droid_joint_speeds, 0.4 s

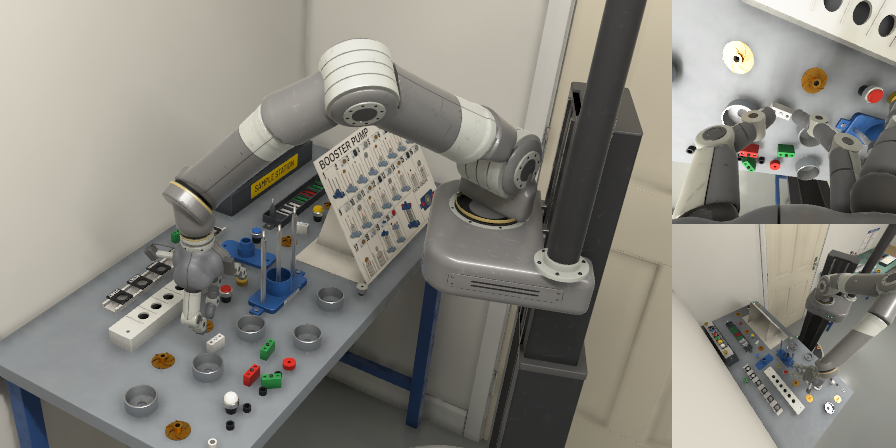R joints -52 54 -44 106 34 50 64, 558 148 936, -2 -8 -100, -6 -99 8, 20, tips 0 -23 176, 30 124 157, 0 20 178, -30 124 157. Torso joints 893. Base. Camera 139 1292 1903, 13 -84 -53, -98 -19 6

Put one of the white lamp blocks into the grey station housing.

[0.28, -0.33, 0.45, 0.31, -0.02, -0.68, -1.15, 0.87, 0.000, 0.000, 0.000, 0.000, 0.000, 0.000, 0.000, 0.000, 0.000, 0.000, 0.000, 0.000, 0.000, 0.000, 0.000, 0.000]
